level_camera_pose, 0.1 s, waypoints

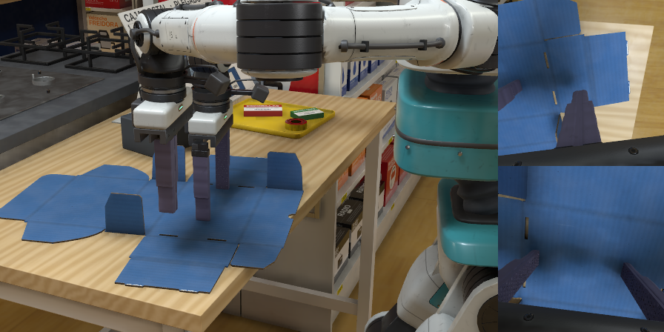R -67 518 1181, 0 100 0, -20 0 -98, 128. L -125 444 990, -1 100 1, -21 0 -98, 0. Base. Camera 533, 0 36 93, 100 1 0
R483629545500600500480500402128 L469611498499600501479500402000 B500500500

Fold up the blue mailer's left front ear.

R483634545500600500480500402128 L472612494501600505479505402000
